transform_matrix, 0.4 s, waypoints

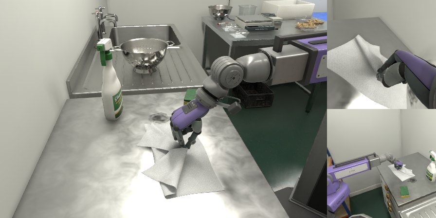R 568 -403 929, -2 2 -100, 79 -62 -3, 0, tips 15 42 121, 17 55 121, 7 32 70, -8 29 64, -17 31 57. Camera 1021 -112 1379, -66 -54 -52, -63 78 -1
matrix: 0.619 0.785 -0.021 0.568 0.785 -0.619 0.017 -0.403 0.001 -0.027 -1.000 0.929; gripper: 0.000; thumb: 0.015 0.042 0.121; index: 0.017 0.055 0.121; middle: 0.007 0.032 0.070; ring: -0.008 0.029 0.064; little: -0.017 0.031 0.057

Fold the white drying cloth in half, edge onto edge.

matrix: 0.619 0.785 -0.021 0.568 0.785 -0.619 0.017 -0.402 0.001 -0.027 -1.000 0.931; gripper: 0.006; thumb: 0.014 0.024 0.122; index: 0.015 0.070 0.123; middle: 0.006 0.035 0.084; ring: -0.009 0.031 0.077; little: -0.018 0.032 0.068
